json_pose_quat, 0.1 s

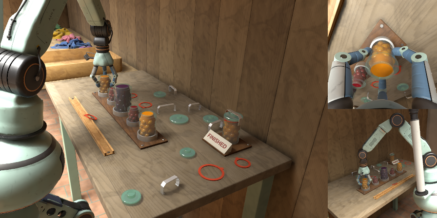R 322 347 66, 0 0 -100, 98 18 0, 51, tips 0 -34 146, 28 16 146, -29 17 146. Base. Camera -39 -840 491, 45 79 -42, 87 -49 2
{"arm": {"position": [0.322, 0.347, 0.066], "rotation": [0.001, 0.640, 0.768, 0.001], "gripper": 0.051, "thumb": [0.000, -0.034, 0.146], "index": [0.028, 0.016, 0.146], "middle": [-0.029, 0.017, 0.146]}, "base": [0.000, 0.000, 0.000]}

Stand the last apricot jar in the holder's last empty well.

{"arm": {"position": [0.321, 0.346, 0.063], "gripper": 0.036, "thumb": [0.000, -0.008, 0.134], "index": [-0.003, -0.003, 0.129], "middle": [0.004, -0.004, 0.128]}}
